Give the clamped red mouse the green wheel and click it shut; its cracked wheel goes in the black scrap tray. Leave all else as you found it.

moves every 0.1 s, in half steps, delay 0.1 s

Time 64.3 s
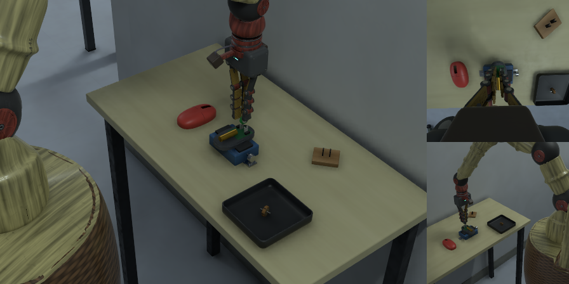C539 R518738575500600500559500419006e470590523

R500504498
R498514498
R498516498
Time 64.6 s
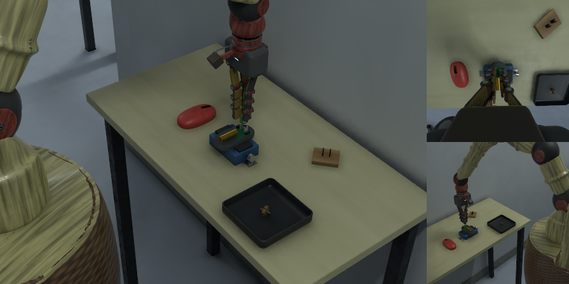C539 R518739575500600500559500419006e471592523

R500512498
R500508498
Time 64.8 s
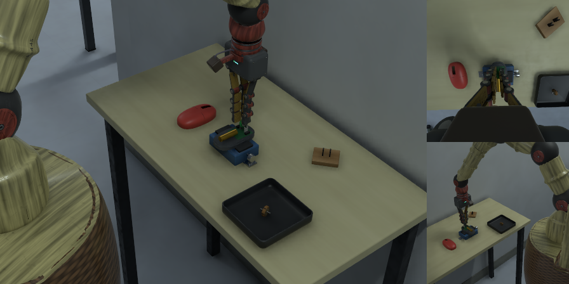C539 R518742575500600500559500419006e471593524

R497506496
R498502498
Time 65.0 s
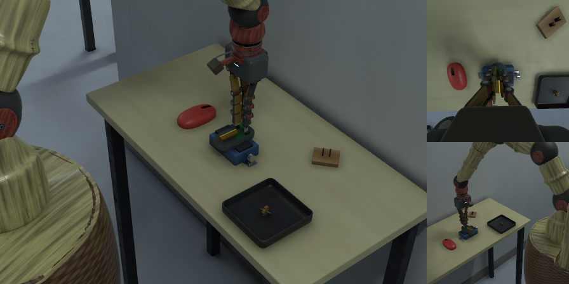C539 R518743575500600500559500419006e472593524

hold
R500498498
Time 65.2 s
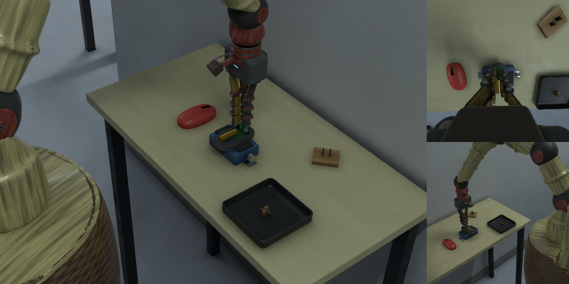C539 R518743575500600500559500419006e472594524

hold
R500498498500500500514
hold
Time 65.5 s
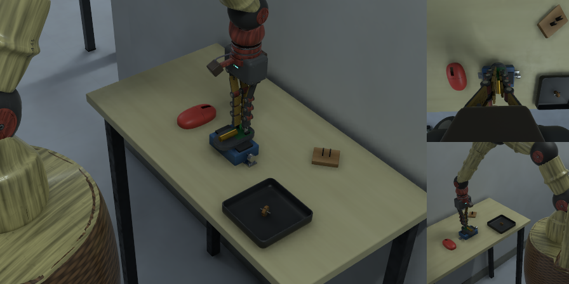C539 R518743575500600500559500419006e472594524

hold
hold
hold
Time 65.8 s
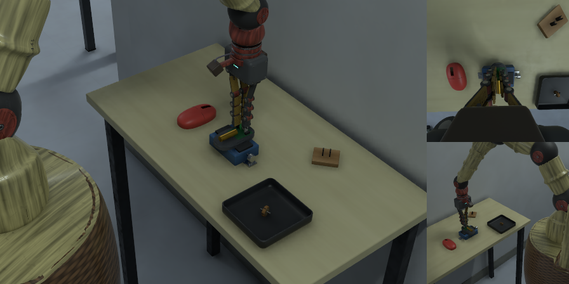C539 R518743575500600500559500419008e472594524

hold
hold
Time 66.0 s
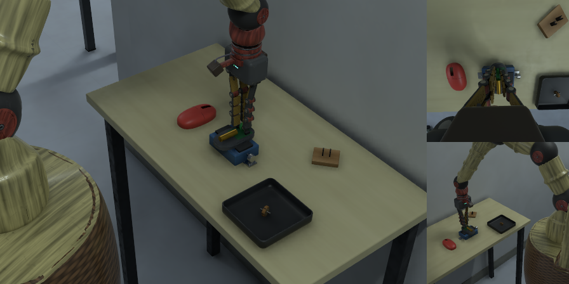C539 R518743575500600500559500419020e472594524

hold
R500494498
R500484498
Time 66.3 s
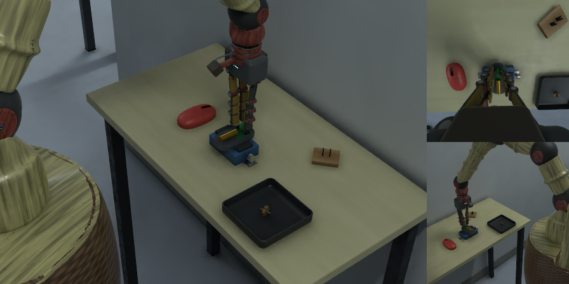C539 R518743575500600500559500419021e472594524

R498472498
R491458505
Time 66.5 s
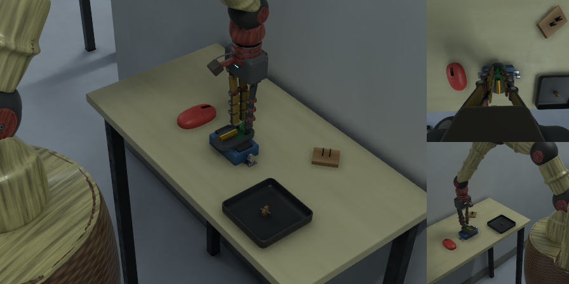C539 R518742575500600500559500419020e471592524

R478452517500500500540
R458466536500500500540
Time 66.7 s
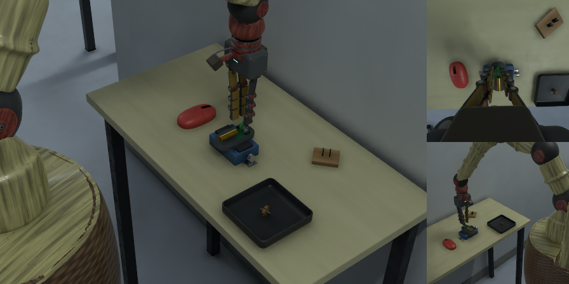C539 R517737576500600500559500419021e469589523

R438486552500500500540
R428496564500500500540
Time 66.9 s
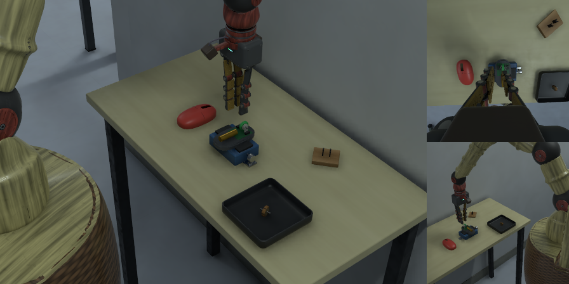C539 R511734580500600500559500419021e465588526

R424498568500500500540
R428506564500500500540
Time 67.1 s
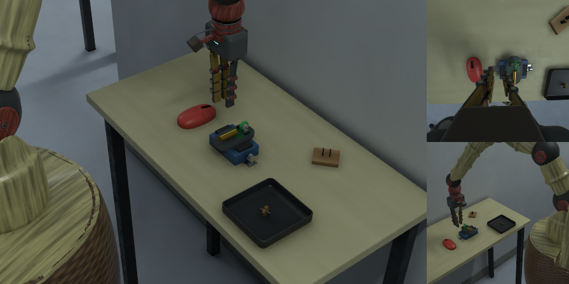C539 R503734588501600500559500419024e460589530

R435518555500500502540
R454540536502500502540
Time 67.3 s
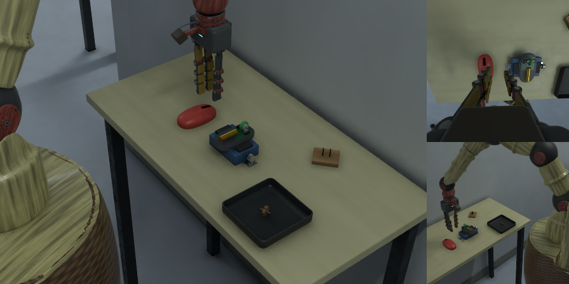C539 R495736595501600499559499419040e457591534

R476556519502500502532
R491552505
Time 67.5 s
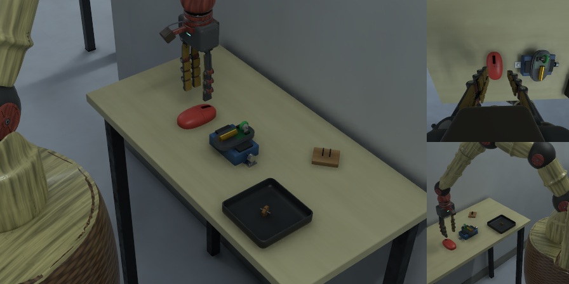C539 R491743599500600499559499419062e456596538

R500532500
R499512496
